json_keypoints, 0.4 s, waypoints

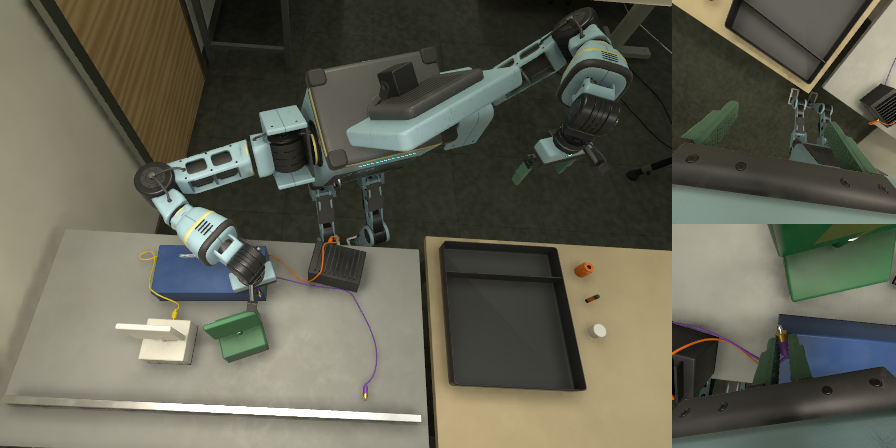R 336 -419 119, 0 1 -100, 4 -100 -1, 13. L 351 306 433, 0 0 -100, 0 -100 0, 110. Base. Camera 701 -365 1234, -40 18 -90, 30 95 5
{"right": {"points": [336.7, -420.0, 239.4, 335.6, -402.9, 119.5, 336.9, -435.7, 119.3]}, "left": {"points": [350.5, 305.6, 553.3, 350.8, 240.5, 433.3, 350.6, 370.5, 433.2]}, "base": [0.0, 0.0, 0.000]}

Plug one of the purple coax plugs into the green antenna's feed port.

{"right": {"points": [337.2, -425.5, 238.9, 337.0, -414.8, 119.0, 336.7, -434.8, 118.9]}, "left": {"points": [350.8, 305.7, 553.0, 351.0, 240.6, 433.1, 350.8, 370.6, 433.0]}, "base": [-0.3, 0.0, 0.000]}
